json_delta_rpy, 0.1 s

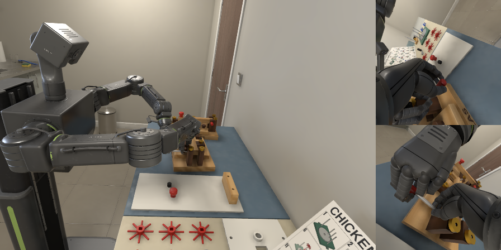R 513 139 954, 1 0 -100, -5 100 0, 4, tips 13 31 105, 20 47 105, 6 47 106, -9 35 48, -18 34 44. L 443 134 954, 27 0 -96, 0 100 0, 12, tips 13 -26 105, 20 -51 105, 5 -50 105, -9 -36 47, -18 -35 43. Base. Camera 443 -716 1469, 9 91 -41, 99 -6 10

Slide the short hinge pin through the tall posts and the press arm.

{"right": {"position": {"x": 0.4, "y": -0.2, "z": -0.9}, "grip": 0.00}, "left": {"grip": 0.00}}
